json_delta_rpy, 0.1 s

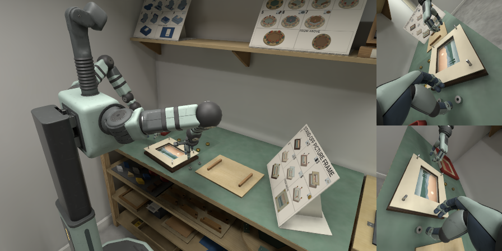R 430 -158 951, -1 0 -100, 58 82 -1, 32, tips 12 17 104, 20 61 106, 5 62 106, -8 34 55. L 435 173 931, 0 1 -100, -53 85 1, 32, tips 13 -17 104, 20 -62 105, 6 -61 105, -8 -33 56. Base. Camera -276 -909 1617, 62 65 -43, 72 -69 -1

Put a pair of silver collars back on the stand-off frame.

{"right": {"position": {"x": 0.8, "y": -3.1, "z": -8.6}, "rotation": {"roll": 0.0, "pitch": -0.1, "yaw": 0.4}}, "left": {"position": {"x": 0.3, "y": -0.3, "z": -3.1}, "grip": 0.40}}
